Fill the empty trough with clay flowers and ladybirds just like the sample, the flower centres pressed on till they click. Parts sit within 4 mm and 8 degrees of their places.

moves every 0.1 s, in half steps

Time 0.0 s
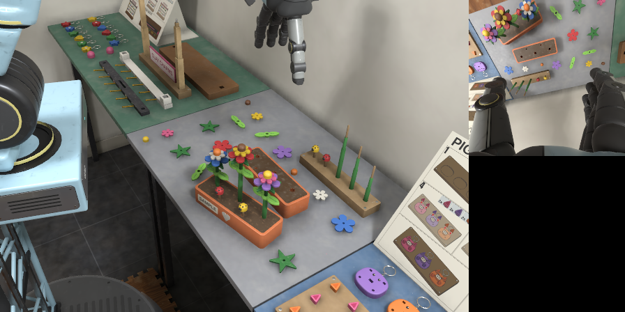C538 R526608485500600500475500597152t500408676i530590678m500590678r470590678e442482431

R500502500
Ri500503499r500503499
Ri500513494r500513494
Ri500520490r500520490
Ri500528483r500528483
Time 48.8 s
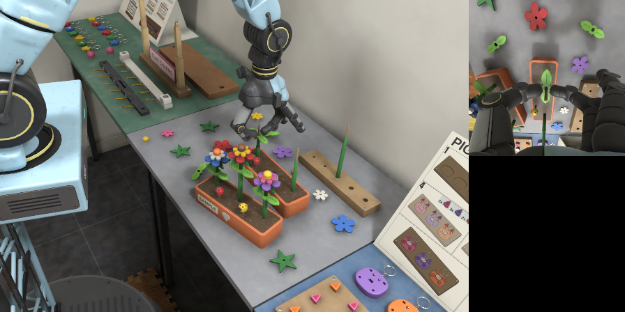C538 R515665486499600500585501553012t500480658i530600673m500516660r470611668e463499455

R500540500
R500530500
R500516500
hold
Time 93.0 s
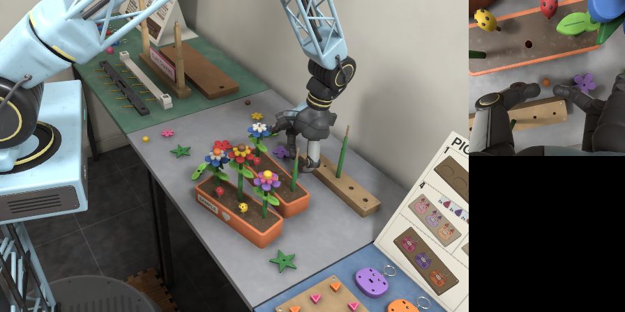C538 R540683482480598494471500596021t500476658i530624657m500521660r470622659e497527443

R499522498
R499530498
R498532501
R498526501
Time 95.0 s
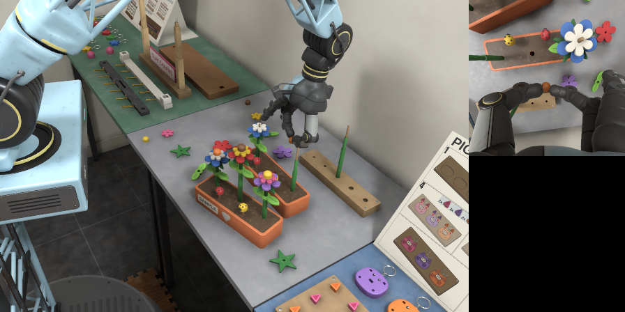C538 R537665484481598493464500593010t500481658i530608670m500514660r470608669e486513440

R425422508498478501500i500492504r500492505
R428436509498480501500
R439454506499482502500i500494503
R463486503i500494503
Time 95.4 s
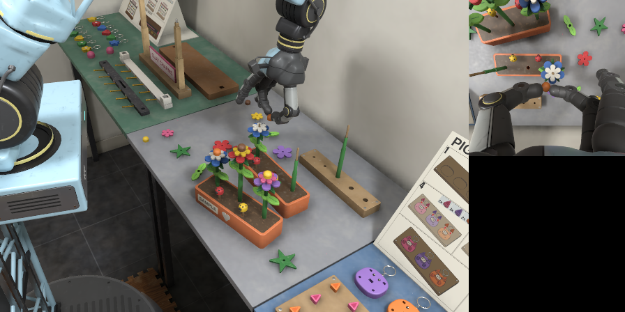C538 R522649486483598490450501587010t500481658i530600674m500514660r470600674e472500439

R482510503501496502500
R496516501501498502500
hold
R500502500
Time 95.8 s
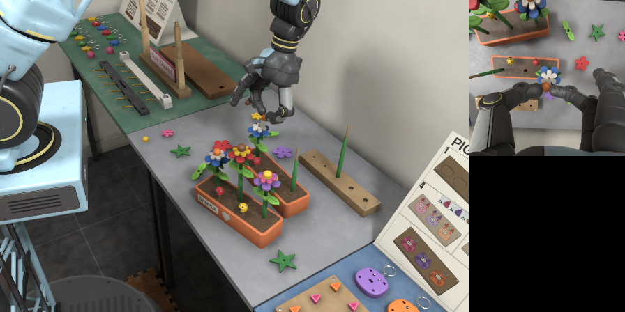C538 R518650486482598489447500585010t500481658i530595676m500514660r470599675e472500440

hold
R498502501
R494504500
R487506500499500502500
R485506498
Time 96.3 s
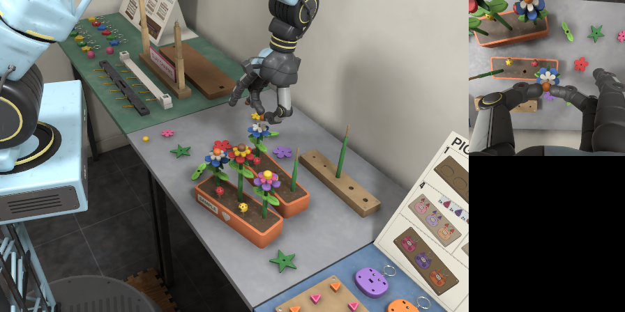C538 R517650486482598489447500585010t500481658i530595676m500514660r470599675e472500440

R487506498
R493508498498500501500
R498512501
R501514502
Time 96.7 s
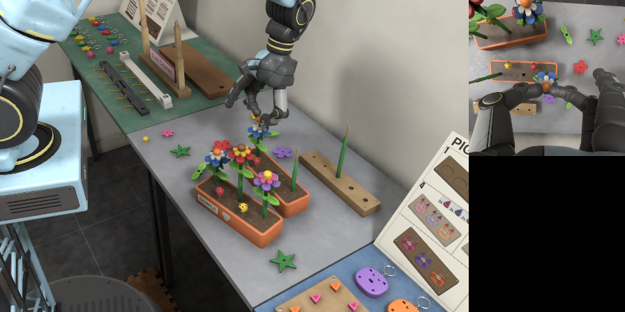C538 R515651486481597488447500585010t500481658i530595676m500514660r470599675e472501441

R500512500
R499510498
R500510500
R500510500
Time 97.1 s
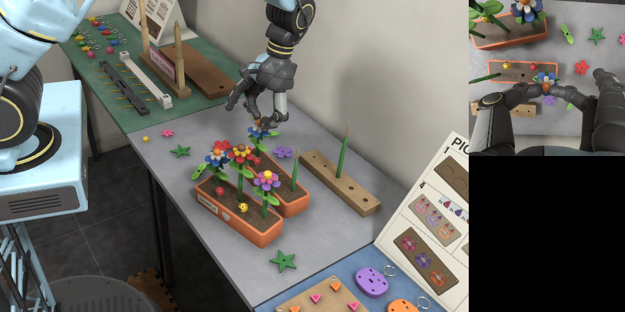C538 R515653486481597488447500585010t500481658i530595676m500514660r470599675e473502441

R500510500
hold
hold
hold
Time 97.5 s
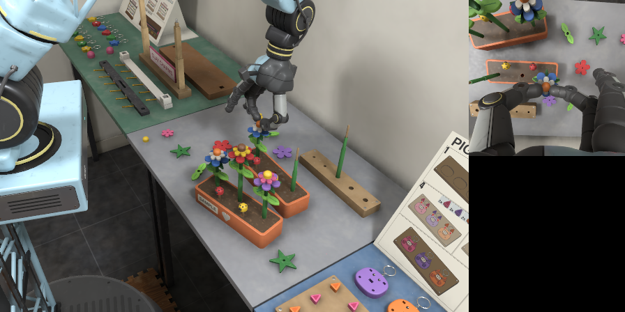C538 R515654486481597488447500585010t500481658i530595676m500514660r470599675e474502441

R500506500t500509495i500503498m500487493r500502499
R500510500t500513493i500504498m500479488
R500514500t500515491i500502499m500477486r500501499
R500516500i500499500
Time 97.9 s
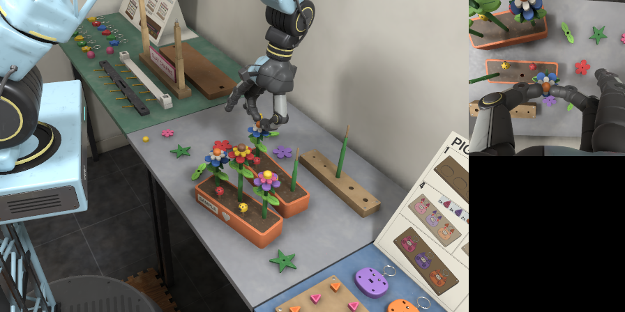C538 R515655486481597488447500585010t500481658i530598675m500515660r470600674e474502442

R500520500i500498501r500499500
R498520499t500515492i500498501r500497501
R498516499r500496502
R498510499
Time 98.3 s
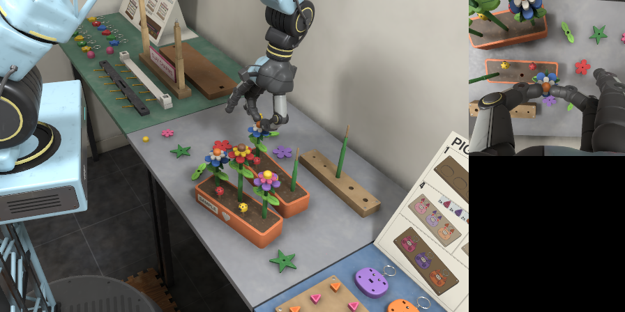C538 R515655486481597488447501585010t500481657i530595676m500515660r470597675e474503442

R498504499r500497501
R498498499
R499496498
R500496500
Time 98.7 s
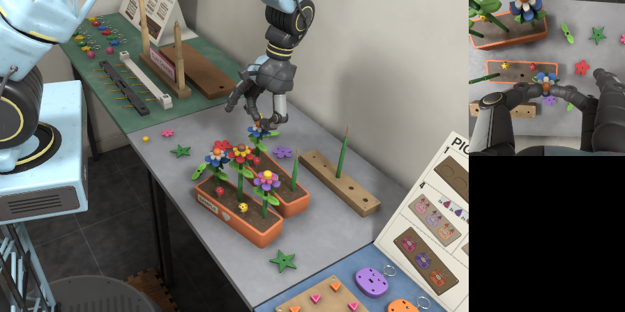C538 R515655486481597488447500585010t500481658i530595676m500514660r470595676e473502441

R500498500
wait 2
Rt500512492i500499500m500480488r500499500
R500504500t500508495m500486492
Rt500503499m500495498r500501500
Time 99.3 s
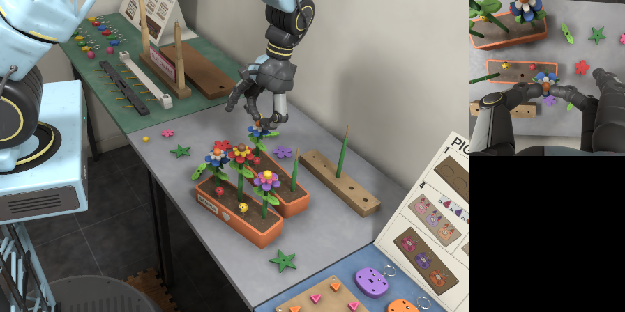C538 R515654486481597488447500585010t500481658i530594676m500514660r470594676e473502441

R500504500t500499500i500501500m500501500r500501500
R500504500
Rt500499500
Rt500498500i500505497m500503500r500505497
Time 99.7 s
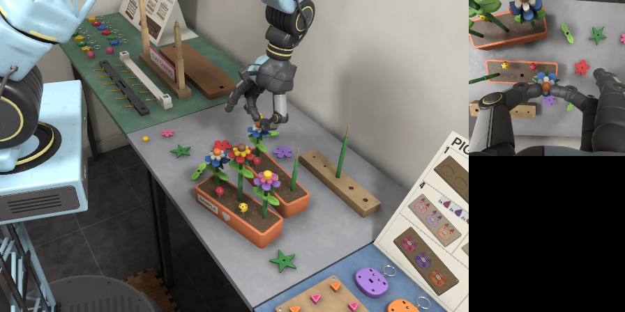C538 R515655486481597488447500585011t500481658i530595676m500515660r470595676e474502441

Rt500495500i500516491m500506500r500516491
Ri500520488m500506500r500517491
R500500500i500519488r500516490
R500498500i500514490r500514490
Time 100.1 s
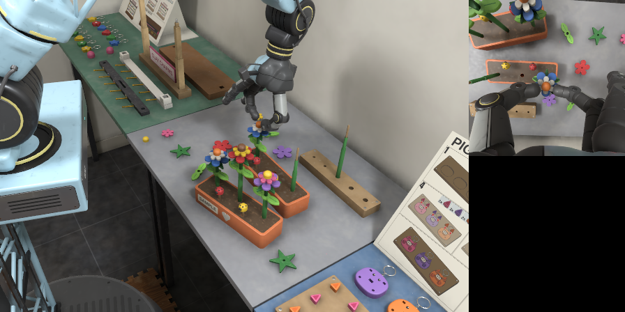C538 R515654486481597488447500585022t500476658i530617663m500521661r470614665e473502441

R500494500i500509493r500512491
R500488500
R498480499i500503497r500504497
R487472498502494499500
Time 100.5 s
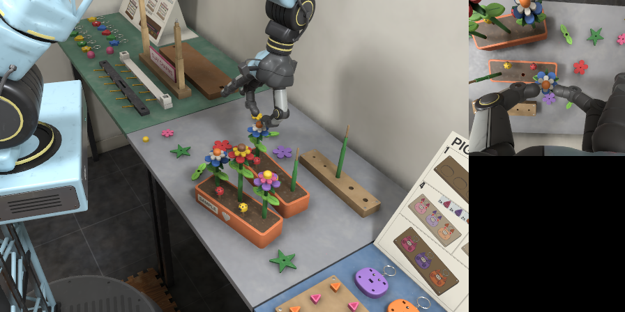C538 R515651486481597488447500585023t500476658i530623658m500521661r470624657e472501441

R474470495503488497500
R456494492505478494500r500501499
R439526491506470492500
R433546491508468491500r500502498
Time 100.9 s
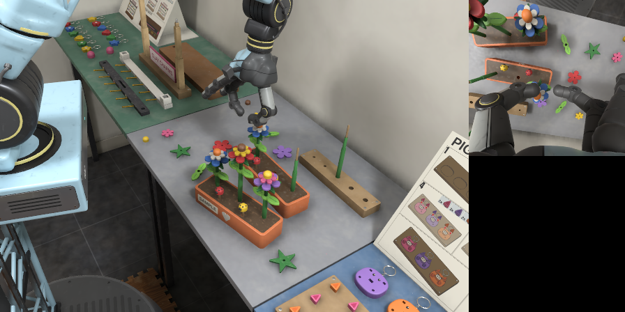C538 R506650485487598489435500576023t500476658i530624657m500521661r470623659e465495439

R432548489508468491500
R431548487508468493500
R432550489508466493500
R433550491510466493500
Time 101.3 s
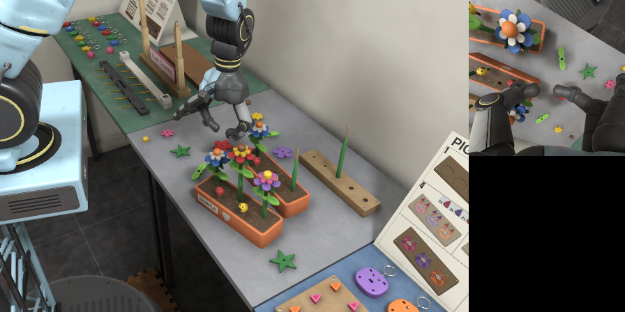C538 R490662482496600493416500555023t500476658i530624657m500521661r470623659e462494440

R434554490511468495500t500501499
R438564489509470495500
R447574491507474496500
R461574495506482498500
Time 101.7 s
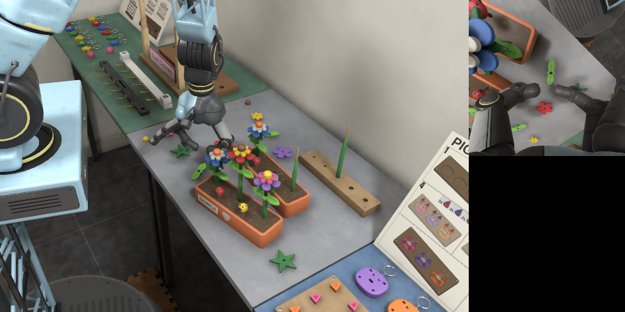C538 R479673481500600498407500538022t500476658i530624657m500521661r470623659e463497449

R478564496504490499500
R491546497
R496530499
R500516500
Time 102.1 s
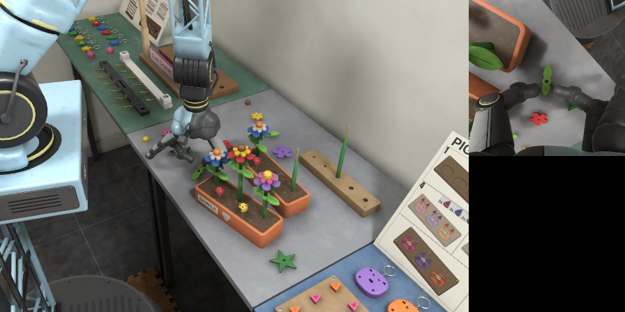C538 R476683481500600500406500534022t500476658i530624657m500521661r470623659e465503461

hold
hold
hold
R498518501
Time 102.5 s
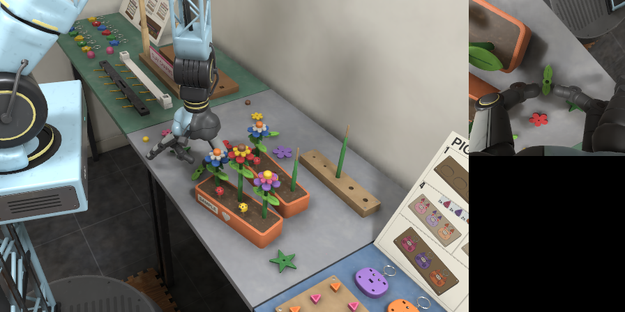C538 R476684480500600500406500534022t500476658i530625657m500521661r470623659e465503462

R499532502
R499536502
R498528501t500501500m500498499r500502498
R498516501t500505500m500494499
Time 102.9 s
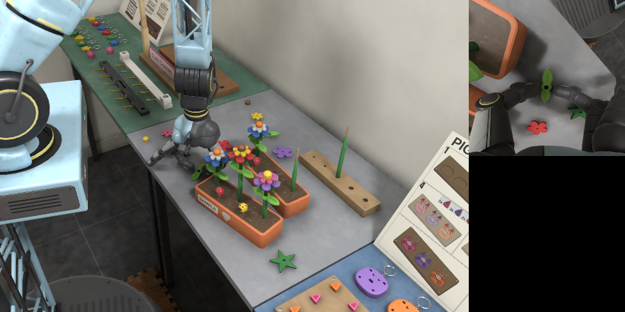C538 R476690481500600500406500534021t500477658i530624657m500521660r470622659e467508469

R500508500
R500504500m500495500
Rt500503500m500495500
Rt500499500m500499500
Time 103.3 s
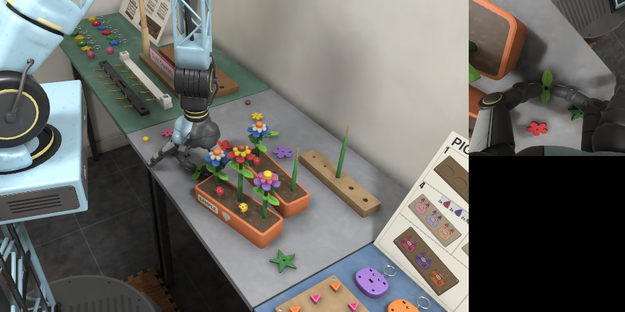C538 R476691481500600500406500534012t500480658i530624657m500516660r470622660e467509470

Rt500501499i500496503m500497498r500501499
R500498500t500501498i500493506m500496497r500496503
R500488500t500503498i500492506m500495497r500494505
R500470500i500492506m500495498r500494505
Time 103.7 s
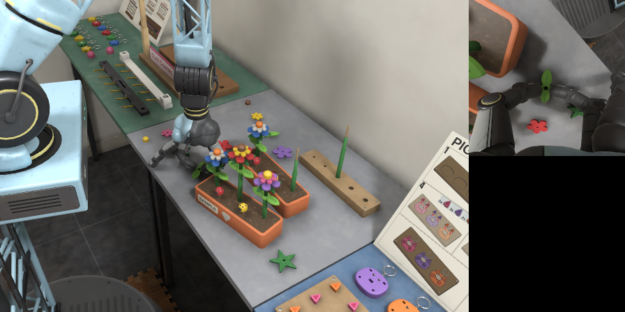C538 R476689481500600500406500534013t500479658i530619662m500515660r470616665e466507469

R499454498i500492506r500497503
R500428500i500493505r500497502e464434406
R499408498i500492505e440422397
R499396498501502502500i500492505e424422393
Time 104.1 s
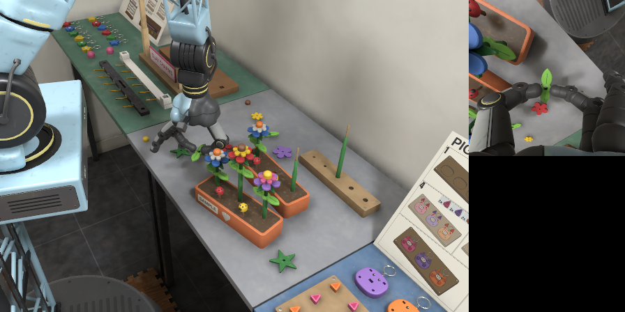C538 R476674481501600500406501534012t500480658i530609668m500515660r470610669e459496453

R503396497501506502500i500493504e419430395
R514406492501518502500i500494504e423442408
R525420486501530502500e431456429
R532440482501536502500e446470451
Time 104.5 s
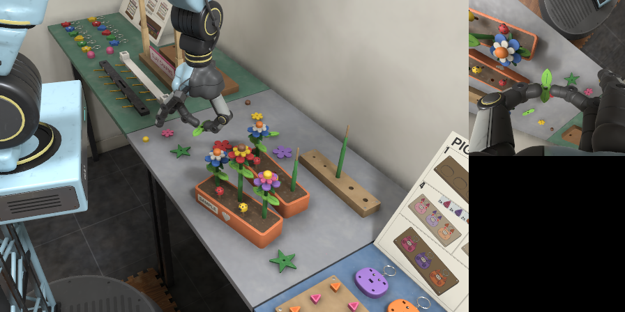C538 R480652479500600500412500548012t500480658i530602673m500515660r470608670e445484436

R534460481500538500500e459480468
R534474481498538501500
R534480481498538501500
R534484481500538500500
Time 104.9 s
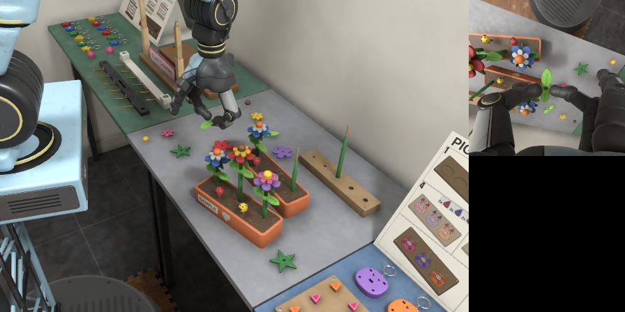C538 R487646475500600500429500571012t500480658i530601674m500515660r470608670e440482432

R534488481500538500500
R534490481500536500500
R534492481500536500500
R534492481500538500500
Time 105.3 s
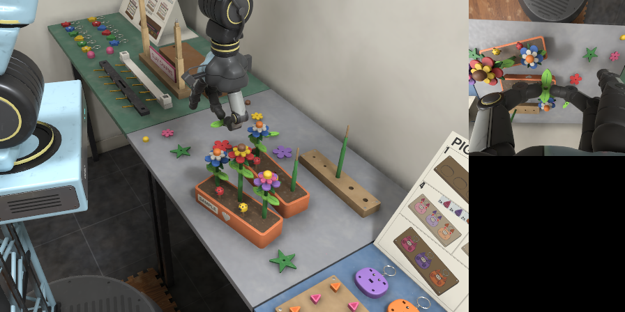C538 R493643471500600500448500586012t500480658i530601674m500515660r470608670e440482431

R532492482498538501500
R532492482498536499500
R532492482499536498500
R532492480500536500500
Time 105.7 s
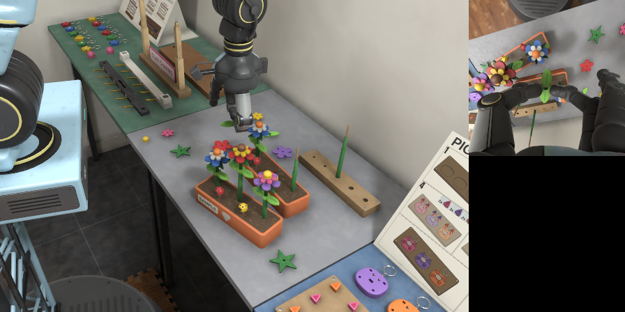C538 R501641466500600500477500597012t500480658i530601674m500515660r470608670e440482430

R534492480500538500500
R534492481500538500500
R532490482500536500500
R534490481500536500500
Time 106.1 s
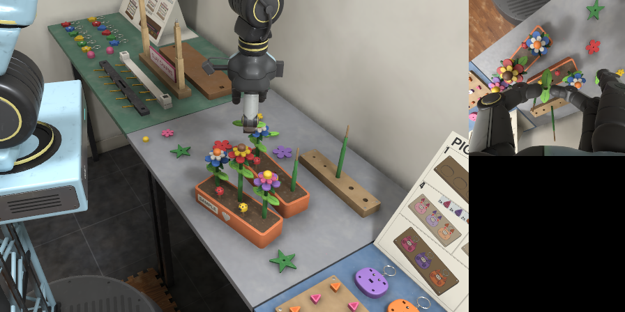C538 R507638463500600500502500600012t500480658i530601674m500515660r470608670e441482430

R534492481498536499500
R534492481498538499500
R532492482500538500500
R532492480500536500500
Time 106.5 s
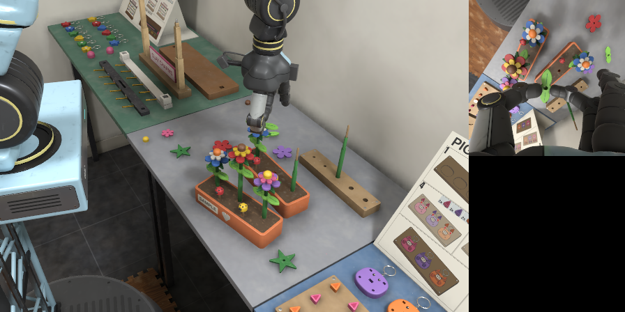C538 R515636458500600500533500595012t500480658i530601674m500515660r470608670e443483430

R534492480500536500500
R532492482500536500500
R532492482499538498500
R532496482499538498500
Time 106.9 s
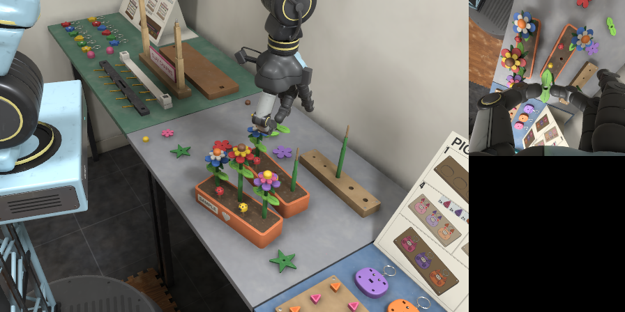C538 R522634454500600500557500582012t500480658i530601674m500515660r470608670e445483430

R534500481500536500500
R534508480500536500500
R532516480500534500500
R525532486500530500500
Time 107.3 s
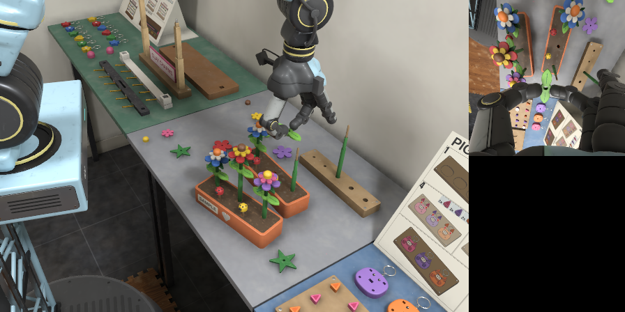C538 R529636450500600500577500564012t500480658i530601674m500515660r470608670e449486431

R520544490500522500500
R513542494499512498500
R503530497499506498500
R498516501
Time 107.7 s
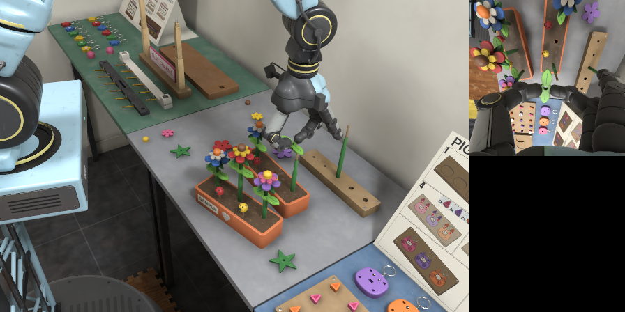C538 R531643449500600500582500557012t500480658i530601674m500515660r470608670e456489433

R500506500500500500500
hold
hold
R509504510
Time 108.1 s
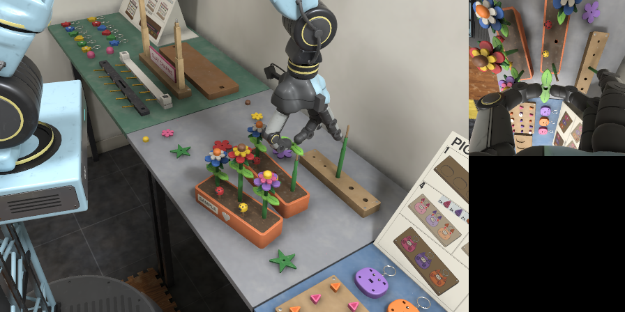C538 R531643449500600500582500557012t500480658i530601674m500515660r470608670e456489433

R520506519
R521508523498500501500
R518508518
R509508510
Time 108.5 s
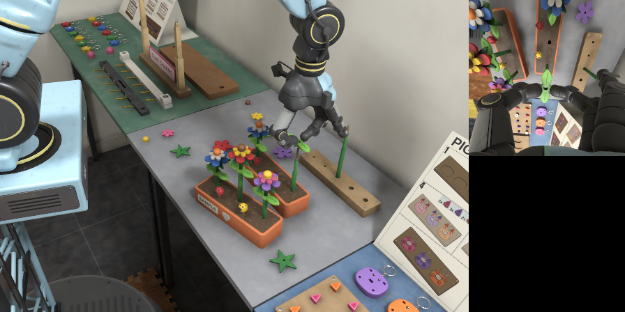C538 R535644453500600499582501557012t500480658i530601674m500515660r470608670e460491436

R503512503
R500512500
R500512500
R500510500
